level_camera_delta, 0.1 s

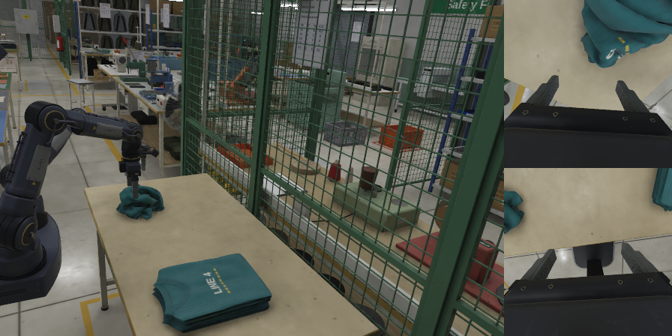R -411 633 1356, 0 100 0, 43 0 -90, 110. L -550 767 1867, 0 100 0, -58 0 -82, 96. Base. Camera 904, 3 35 94, 100 -8 0

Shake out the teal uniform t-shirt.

R500500500500500500500 L506508497500486500498
